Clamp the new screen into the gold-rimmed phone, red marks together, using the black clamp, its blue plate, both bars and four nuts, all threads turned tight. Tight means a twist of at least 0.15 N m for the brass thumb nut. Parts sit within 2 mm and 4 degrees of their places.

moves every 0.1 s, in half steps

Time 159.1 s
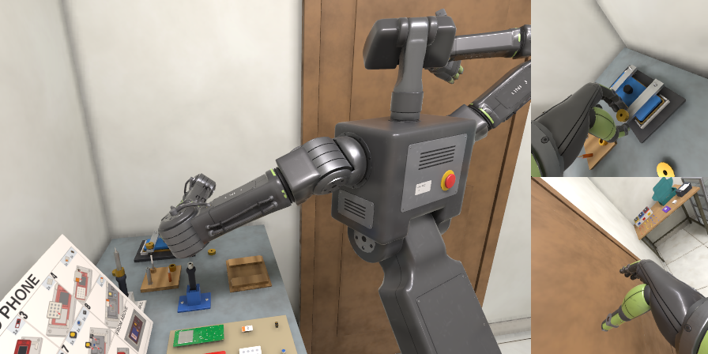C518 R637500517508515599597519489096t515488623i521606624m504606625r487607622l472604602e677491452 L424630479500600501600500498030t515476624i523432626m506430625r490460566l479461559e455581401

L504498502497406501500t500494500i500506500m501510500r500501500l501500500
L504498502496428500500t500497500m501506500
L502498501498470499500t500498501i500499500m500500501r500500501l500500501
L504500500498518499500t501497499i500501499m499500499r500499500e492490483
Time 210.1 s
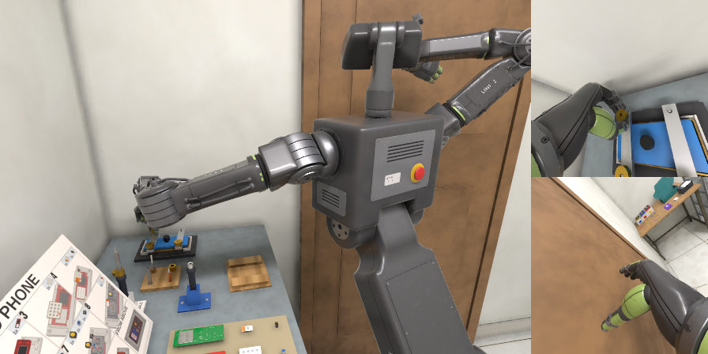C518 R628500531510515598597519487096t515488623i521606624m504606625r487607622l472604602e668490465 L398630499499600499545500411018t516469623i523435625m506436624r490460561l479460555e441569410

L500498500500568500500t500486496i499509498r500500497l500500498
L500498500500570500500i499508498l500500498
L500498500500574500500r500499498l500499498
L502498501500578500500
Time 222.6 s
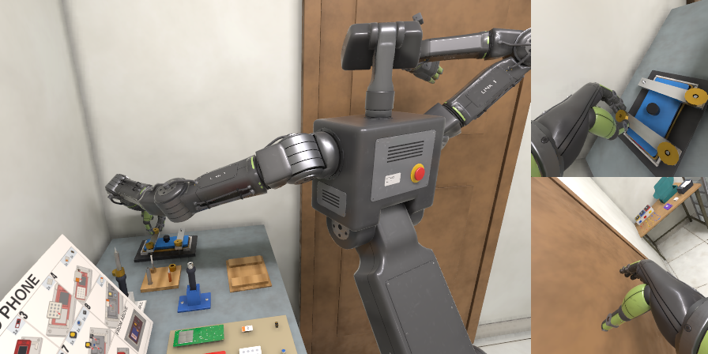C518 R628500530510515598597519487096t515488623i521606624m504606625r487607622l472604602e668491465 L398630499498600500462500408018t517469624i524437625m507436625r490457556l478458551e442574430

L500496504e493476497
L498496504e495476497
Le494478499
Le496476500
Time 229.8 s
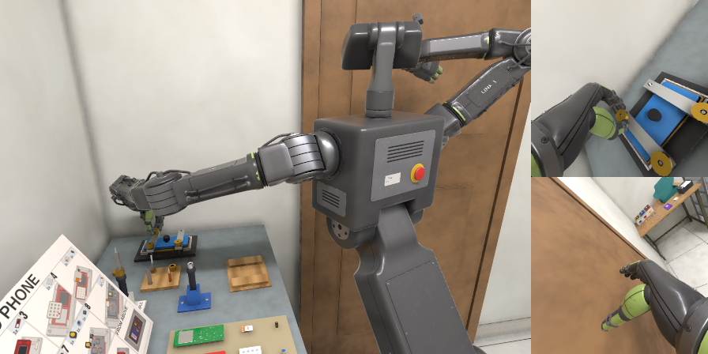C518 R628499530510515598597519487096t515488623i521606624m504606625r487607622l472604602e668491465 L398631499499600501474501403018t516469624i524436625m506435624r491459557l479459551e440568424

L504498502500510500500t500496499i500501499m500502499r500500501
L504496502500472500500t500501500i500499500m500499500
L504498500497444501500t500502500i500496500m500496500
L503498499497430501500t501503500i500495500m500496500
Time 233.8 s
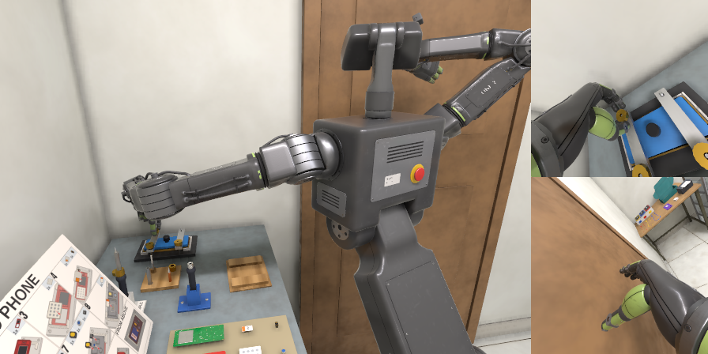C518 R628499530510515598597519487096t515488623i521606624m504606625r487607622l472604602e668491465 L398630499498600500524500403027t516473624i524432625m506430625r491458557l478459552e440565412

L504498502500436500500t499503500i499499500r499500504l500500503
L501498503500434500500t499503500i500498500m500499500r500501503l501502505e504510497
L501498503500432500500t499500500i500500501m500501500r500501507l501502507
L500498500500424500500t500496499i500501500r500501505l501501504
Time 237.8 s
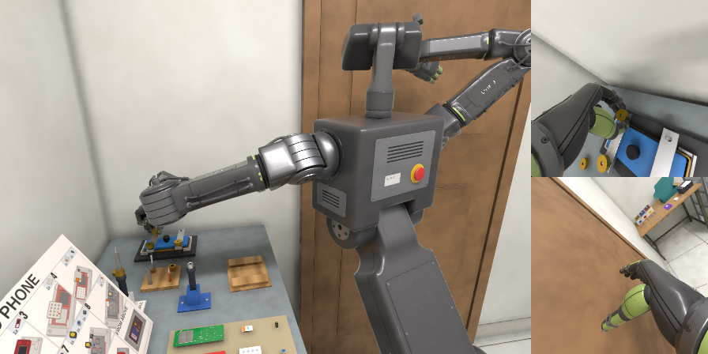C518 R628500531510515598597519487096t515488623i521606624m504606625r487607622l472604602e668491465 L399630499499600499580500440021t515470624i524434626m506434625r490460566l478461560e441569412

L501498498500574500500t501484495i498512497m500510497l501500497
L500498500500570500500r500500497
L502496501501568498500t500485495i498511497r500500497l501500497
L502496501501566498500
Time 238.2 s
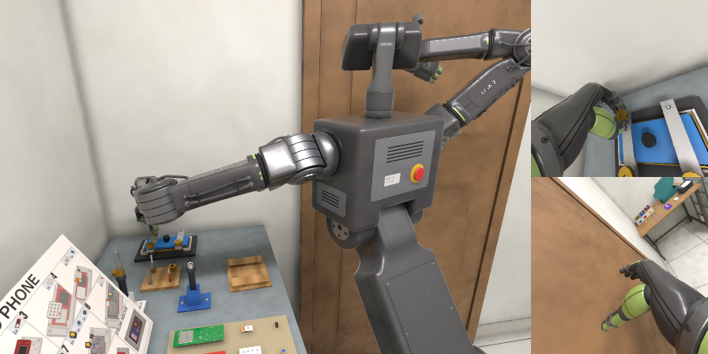C518 R628500531510515598597519487096t515488623i521606624m504606625r487607622l472604602e668491465 L398630499499600499538500408018t516469624i524436626m506436625r491460562l479461556e440567411

L502498501502568501500r500500497l500500498
L502496501502574501500t500489497i499508498m500505498r499500497l500500498
L502496501500576500500t500490497l500500498
L504496502500566500500t500489497r500499498l500499498
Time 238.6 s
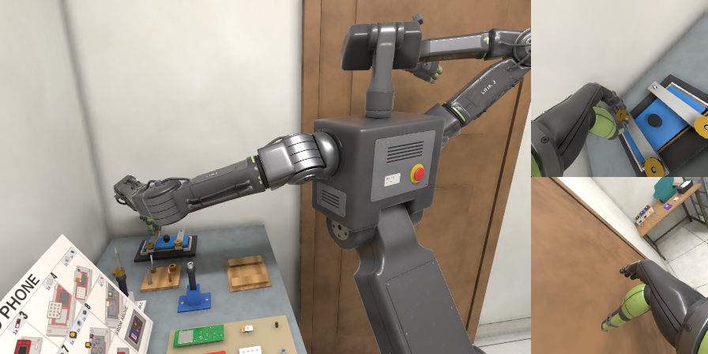C518 R628500530510515598597519487096t515488623i521606624m504606625r487607622l472604602e668491465 L398630499499600500487500401018t516469624i524436626m506436625r490460559l479461553e441571420

L504496502502550501500t500491498i499506499m500504499
L502496501500514500500t500496499i500502499m500501499r500499500l501500500e500492518
L502496501499476502500t501500500i500498500m500499500r500501501l500501501
L503498499499446502500t500502500i500496500m500496500
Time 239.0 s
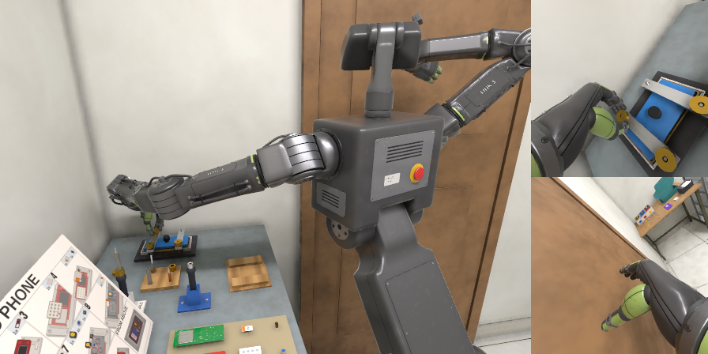C518 R628500531510515598597519487096t515488623i521606624m504606625r487607622l472604602e668491465 L398630499499600500475500403020t515472624i524436626m506436625r490459558l479461553e441570424

L503498499499430502500t500503499i500494500m500495500
L503498499500426500500t500505500i500494500m500494501r500500503l500500503
L503498499502430501500t500504500m500497500r500500504
L504498500500432500500i500499499r500501503l501501503
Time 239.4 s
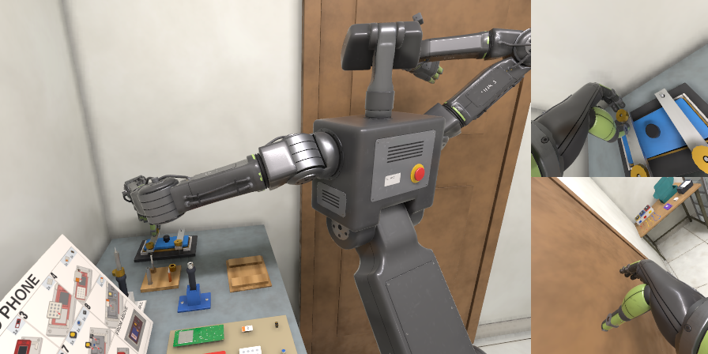C518 R628500530510515598597519487096t515488623i521606624m504606625r487607622l472604602e668491465 L398630499498600500526500403032t515476624i524429626m506430625r491460561l478461555e440567412

L504498502500432500500r500500502l501500502e502500486
L503496504502430501500r500500502e506522496
L502498501502428501500i500499500r499499503l500499503e508534506
L500498500500418500500t500495499i500501500m500502500l500499502
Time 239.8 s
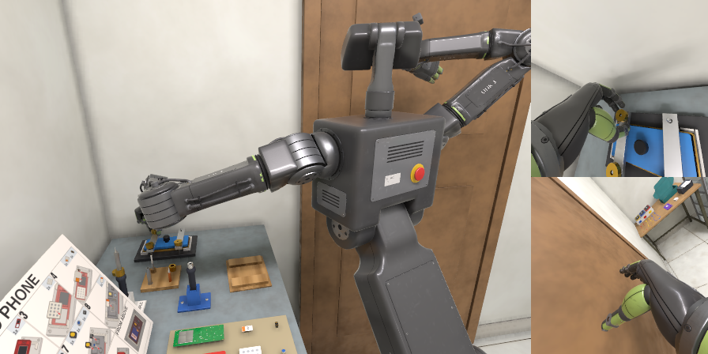C518 R628500531510515598597519487096t515488623i521606624m504606625r487607622l472604602e668491465 L399630499499600500565501424032t515477624i524430625m506430625r491460564l479461557e441570410

L499498502500414500500t500495501i500504501m501505501
L501496503501428503500t500498501i500503501m501501501r500500501
L499496502499454502500t500495499i499503500m500503499r500500499l500500499
L500496500500494500500t501487496i499505498m499506497r500500497l500500497
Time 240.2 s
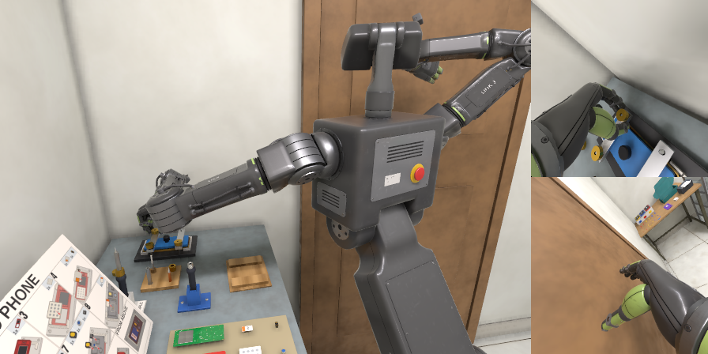C518 R628500531510515598597519487096t515488623i521606624m504606625r487607622l472604602e668491465 L399630499499600500596501472024t515472624i524433626m507433625r490460566l479461559e442575418

L501498498500534500500t501481494i499509497m499510496
L501498498498566499500t501484495m500509497r500500497l501499497
L501498498498582499500r500500497
L500498500500582500500t500486496l501499498
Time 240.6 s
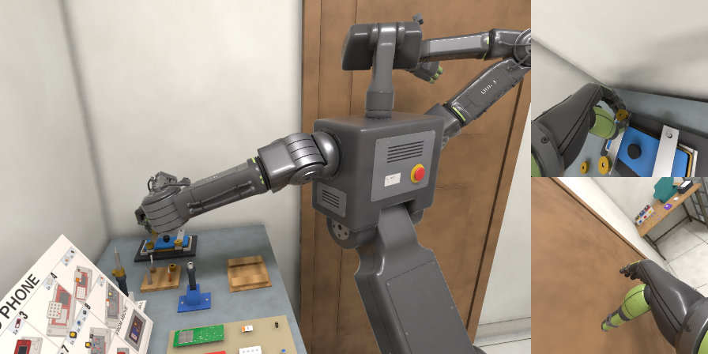C518 R628500530510515598597519487096t515488623i521606624m504606625r487607622l472604602e668491465 L399630499499600499577500436018t516468623i524435624m506435624r490460561l479460555e442572411

L502498501500574500500r500499497l500500498
L502498501500570500500l500500498e496486498
L502498501500570500500t500488497i499506499m500507498r500499497l500500498
L502498501500570500500t500487496l500499498
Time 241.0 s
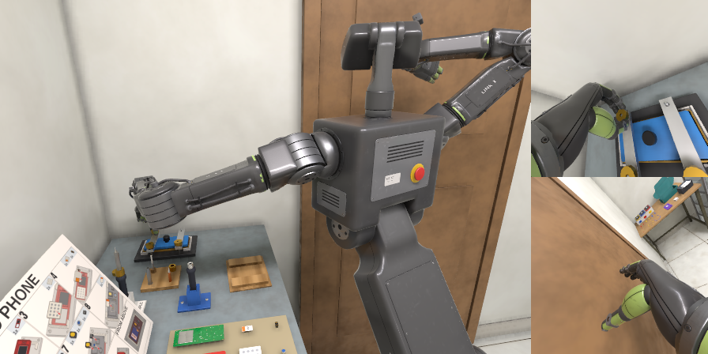C518 R628499530510515598597519487096t515488623i521606624m504606625r487607622l472604602e668491465 L399630499498600499533500406018t516468624i524435625m506435624r490459558l478459553e441569411

L501498503501574498500t500485495i499507498m500508497r500499498
L501498503501578498500t500487496i499506499m500507498l500499499
L503498504502572501500t499490497i499504499m500505498r500499499
L503498504502560501500t499488496i499505499m500506498r500499499
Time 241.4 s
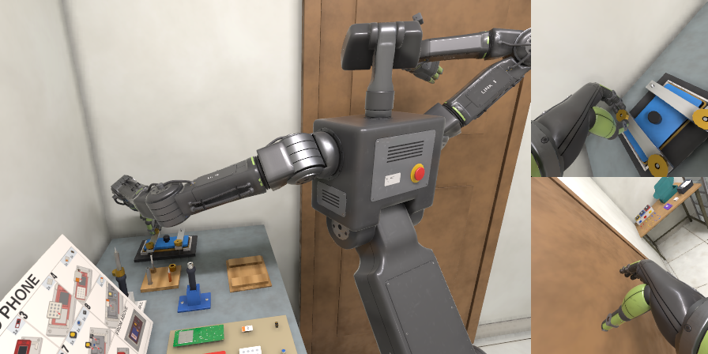C518 R628500530510515598597519487096t515488623i521606624m504606625r487607622l472604602e668491465 L398630499499600501480500402018t516469624i523435625m506436625r490458556l478458551e442573422

L503498504500542500500t499485495i499506498m500507497
hold
Lt500484495
L504496502m500506498
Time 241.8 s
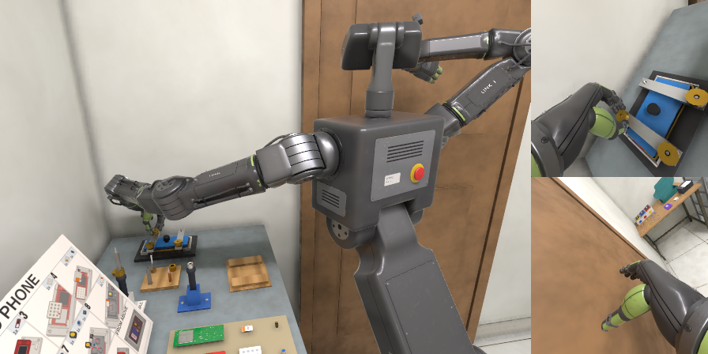C518 R628500531510515598597519487096t515488623i521606624m504606625r487607622l472604602e668491465 L398630499499600501463501407018t516469624i523436625m506436624r490457556l478458551e442573430

hold
hold
L504498502499480502500t500492498i500503499m500503499
L504498502499458502500t499500500i500501500m500500499
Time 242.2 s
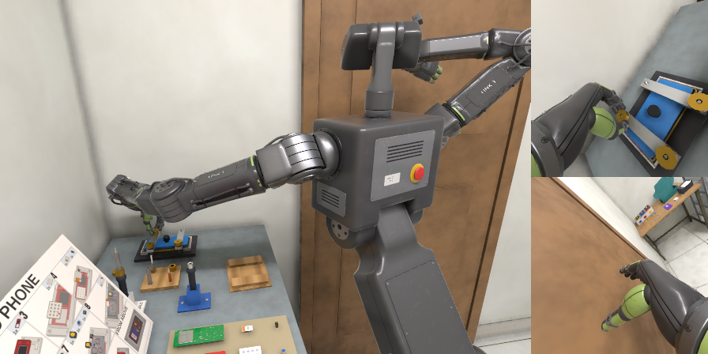C518 R628500531510515598597519487096t515488623i521606624m504606625r487607622l472604602e668491465 L398630499499600501472500404019t515470624i523436625m506436625r490457556l478458551e442573427

L502498501499438502500t500502500i500498500m500498500
L502498501500426500500t501503500i500495500m500496500
L503498499500424500500t501502500m500496500e497476441
L504498500500428500500i500498500m500498500
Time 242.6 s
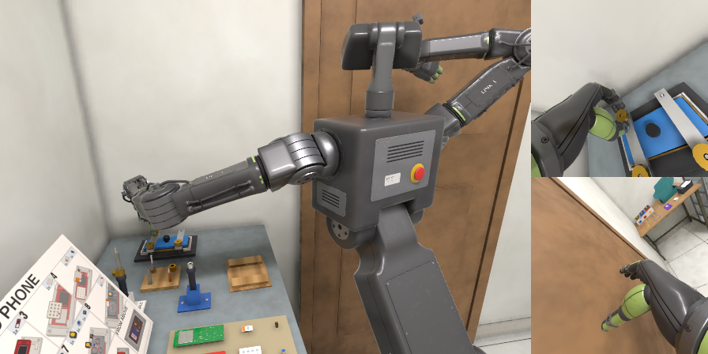C518 R628499530510515598597519487096t515488623i521606624m504606625r487607622l472604602e668491465 L398630499499600499524500403027t516473624i523432625m506432624r490457556l478458551e441571413

L504498502502430501500t500503500m500499500r500500503l501502502
L504500502500428500500i500499501m500499501r500501504l500501503e505512489
L504498502500426500500t499501500r500502507l500502506e512540503
L502498501500420500500t500497500r500502507l501501506
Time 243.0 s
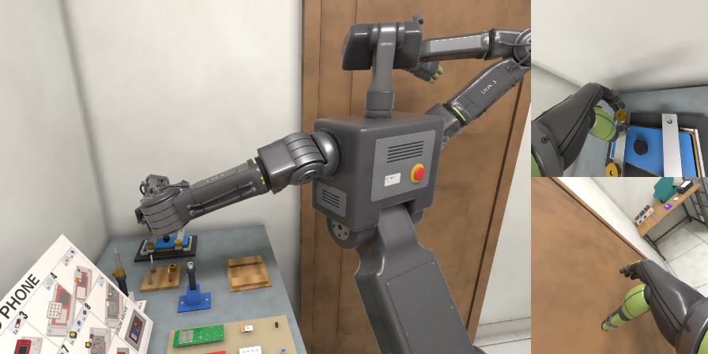C518 R628500531510515598597519487096t515488623i521606624m504606625r487607622l472604602e668491465 L399630499499600499565500424030t515476624i523431625m506431625r490459560l478460555e442573410

L498496499502412501500t500491499i500502499m500503499r500501504l501501503
L497496501501418503500t500496500i500506500m500505500r500500503l501500502
L501496503499436502500t500497500i500504500
L502498501498474499500t500503500i500504500m500504500l500500501
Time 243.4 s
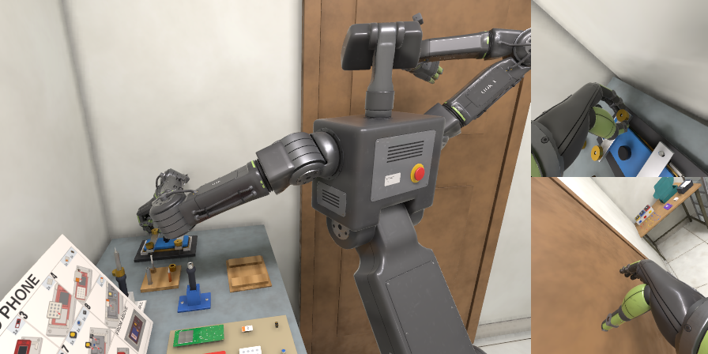C518 R628500531510515598597519487096t515488623i521606624m504606625r487607622l472604602e668491465 L399630499499600500596501473021t515470624i524434626m506434626r490460566l479461559e444579418

L500500500498514499500t500498499i500501499m500501499
L501500498500550500500t501490498i499505499m500504498r500500498l500500498
L503498499500576500500t501483495i499507498m500507497r500500497
L503498499500584500500t501484495i499508498l501500497
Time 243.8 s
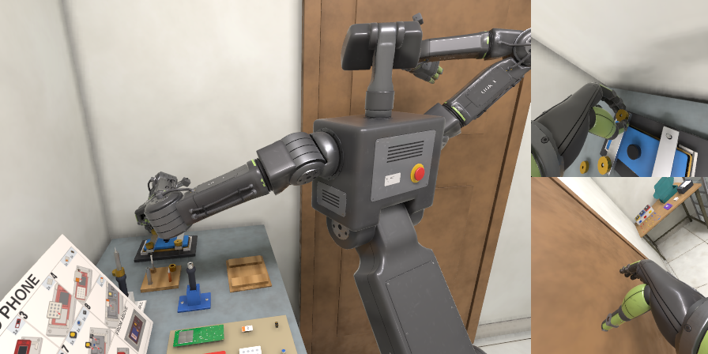C518 R628500530510515598597519487096t515488623i521606624m504606625r487607622l472604602e668491465 L399630499499600499578501437018t516468623i524435625m506435625r490460564l479461557e443576413

L500498500500580500500t501485495i499509497m499509497r500500497
L500498500501576498500r500500497l501499498
L502498501500572500500r500500497l500500498
L502498501500572500500r500500497l500500498
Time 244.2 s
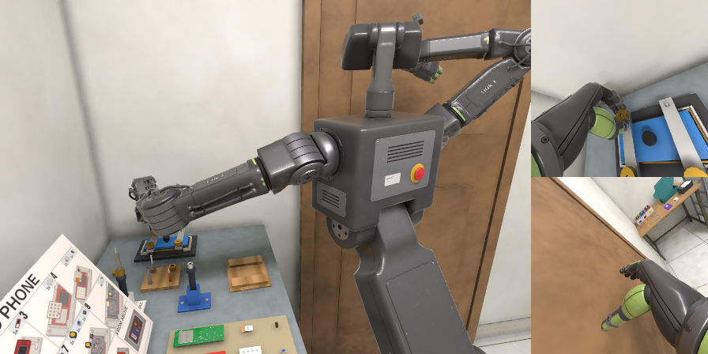C518 R628500531510515598597519487096t515488623i521606624m504606625r487607622l472604602e668491465 L398630499499600500533500405017t516469624i524436625m505436625r491460560l479460555e442573410

L502498501500574500500
L501496503500578500500t500484495r499499497l500499498
L501496503500576500500
L501496503502564501500
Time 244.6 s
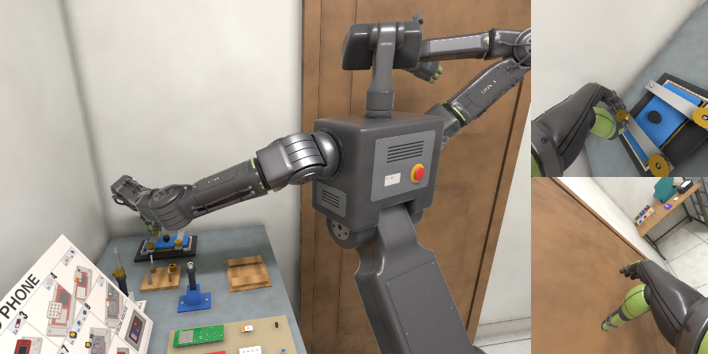C518 R628500530510515598597519487096t515488623i521606624m504606625r487607622l472604602e668491465 L398630499499600500479500402018t516469624i524436625m505436624r490459557l479459552e442576422

L503496504502542501500t500489497i499505499m500504499
L503496504499502502500t500497500i500501500m500501500r500500501
L504496502499464502500t500501500i500498500m500498500l500500501
L503498499499438502500t500502500i500496500m500496500e497494426
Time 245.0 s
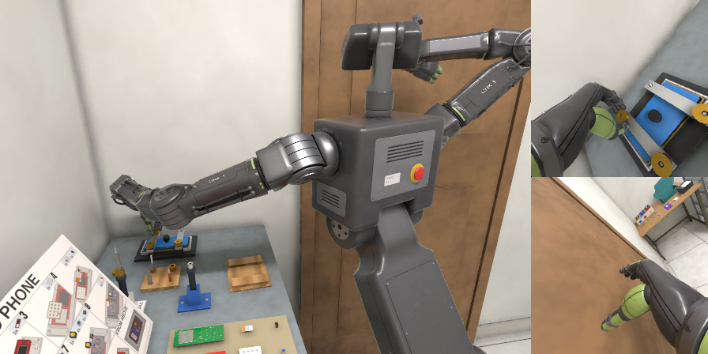C518 R628500531510515598597519487096t515488623i521606624m504606625r487607622l472604602e668491465 L398630499499600500486500401021t515472624i524435625m505435625r490459558l478459553e443576423

L503498499499426502500t501503499i500495500m500495500
L504498500500424500500m500497500
L504498502500428500500t500503500m500498500r500500502l500500501
L504498502500428500500i500499500l500500502e506508478
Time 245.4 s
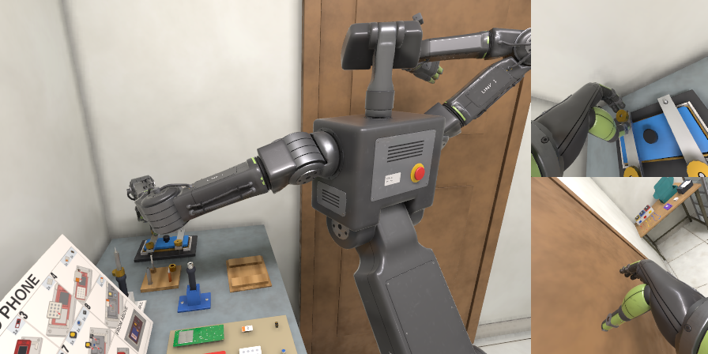C518 R628500530510515598597519487096t515488623i521606624m504606625r487607622l472604602e668490465 L398630499498600499539500408029t516475624i524431625m505431625r490459559l478459554e442572411

L504498502500424500500m501499500r500500502l500500503e514536493
L504500502502420501500t499500500r500500506l501502505e515546509
L499498502502414501500t500495500i500502500m500502500r500500505l501501504
L499496502500412500500t499496500i500503500m500504500r500500504l501501503
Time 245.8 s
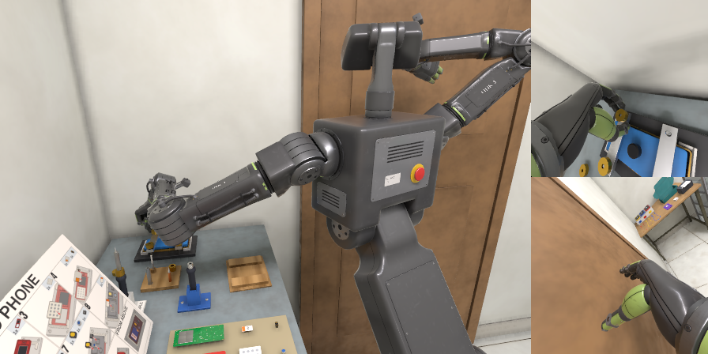C518 R628500530510515598597519487096t515488623i521606624m504606625r487607622l472604602e668491465 L399630499499600500585501447026t516473624i524432625m506432625r490460565l479461559e445580412

L499494502499426502500t499497500i500509500
L502498501499448502500t499497500i500504500m500504500
L503500499498490499500m500499500
L501500498498530499500t500497500i500498500
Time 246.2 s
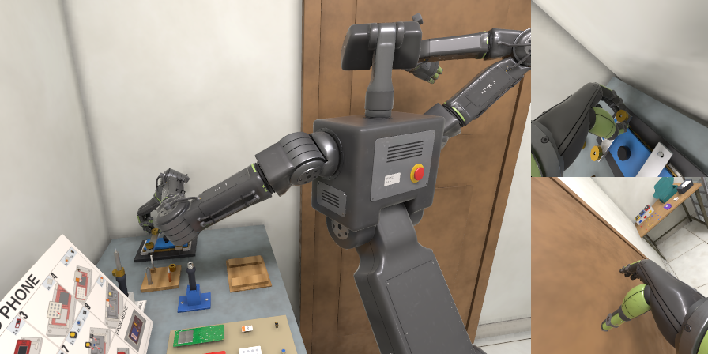C518 R628500531510515598597519487096t515488623i521606624m504606625r487607622l472604602e668491465 L399630499499600500595501468021t515470624i524435625m506433625r490460566l479461560e446584419

L501500498500562500500t501499500i499502500m500502500
L501498498500580500500t501492498i499506499m500506499r500500498l500499498
L501498498500584500500t501485495i499509497m500509497r500500497l501500497
L501498498501582498500t501483494i499509497m500508497r500500497l501500497e489468481
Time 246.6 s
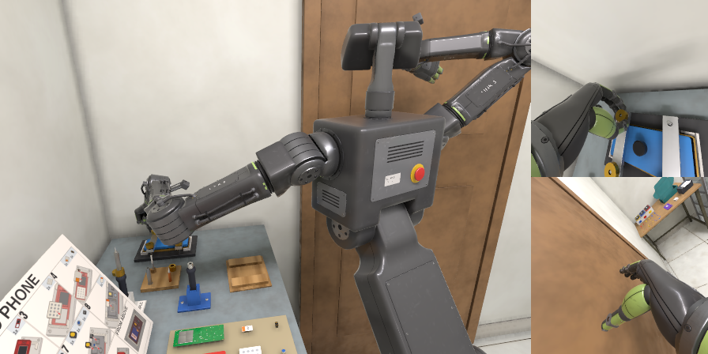C518 R628500530510515598597519487096t515488623i521606624m504606625r487607622l472604602e668491465 L399630499499600499568500427018t516469624i524436625m506435625r490460564l479461558e444579411

L500496500501578498500t500483495i499510498m500509497r500500497l501500497
L499496502500574500500i498509498r500500497
L501496503502574501500r500500497l500500498
L502496501502578501500t500483494m500507497r500500497l500500498
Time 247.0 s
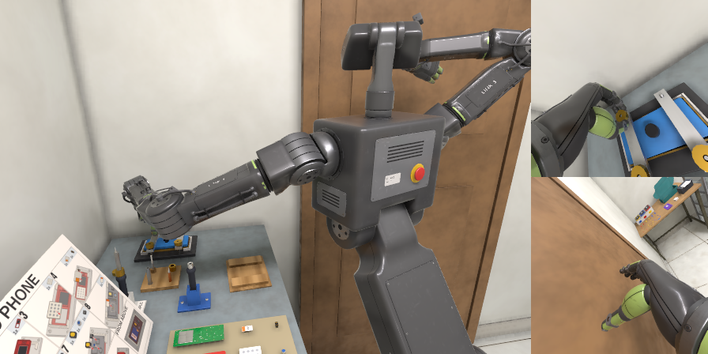C518 R628500530510515598597519487096t515488623i521606624m504606625r487607622l472604602e668491465 L398630499499600500511500401018t516469624i524437626m506436625r490460560l479461555e443577414

L499496502500582500500
L501496503500572500500r500499497l500499498
L503496504502552501500t499488496i499506498m500505498r500499498
L503496504502514501500t500495499i500502500m500502500r500500501l501500500
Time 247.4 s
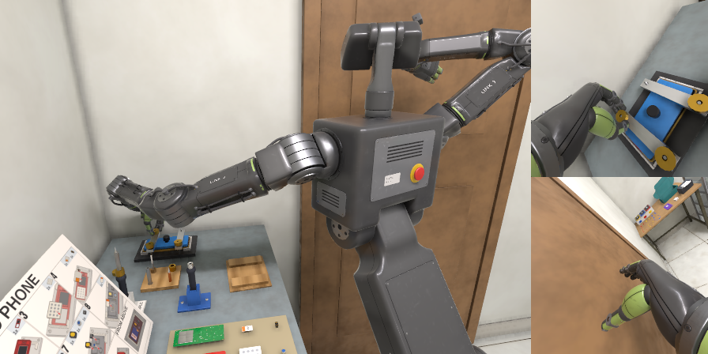C518 R628500531510515598597519487096t515488623i521606624m504606625r487607622l472604602e668491465 L398631499499600501468501405018t516470624i523437625m506436625r490459557l479460552e443577428

L501496503499476502500t500501500i500499500m500499500l500501501
L502496501497444501500t500502500i500496500m500496500
L503496499497424501500t500503500i500494500m500494500
L503498499499420502500t500504500i500493500r500500502l500500503
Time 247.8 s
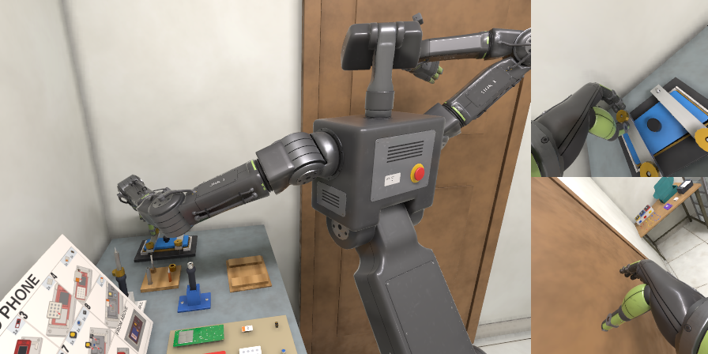C518 R628500531510515598597519487096t515488623i521606624m504606625r487607622l472604602e668491465 L398630499499600499511499401027t516474624i524432626m506431625r490460559l478461553e443578417

L504498500502422501500i500496500
L505498503502422501500r500500502l501501503e510518474
L505498504500418500500r500500502l501501502e521546499
L502500501500412500500t500497500i500502500m500501500r500500505l500500503
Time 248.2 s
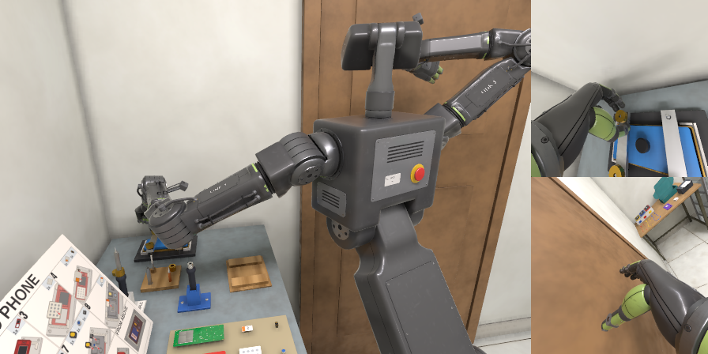C518 R628500530510515598597519487096t515488623i521606624m504606625r487607622l472604602e668491465 L399630499499600500565500424032t515476624i524429626m506430625r491460562l479462557e445581411

L500498500500408500500t500493499i500504499m500503499r499500503l500499502
L500498500500412500500t499495500i500506500m500505500r499500503l500499502
L501496503499430502500t499496500r500500501
L502498501497456501500t500497500i500504500m500499500
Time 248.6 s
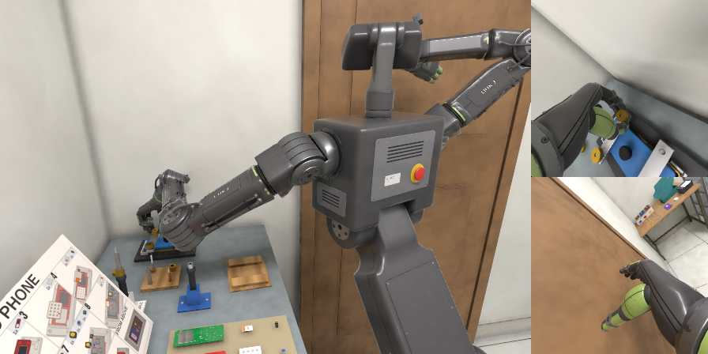C518 R628500531510515598597519487096t515488623i521606624m504606625r487607622l472604602e668491465 L399630499499600500596501470021t515471624i524435626m506433625r490460566l479461560e448588419

L503500499498498499500t500497500i500505500m500498500
L501500498498536499500t501496499i500503499m500504499
L501500498500566500500t501489497i499506498m500508498r500500497l500500497
L501500498500584500500t501483494i498509497m500510497l501500497
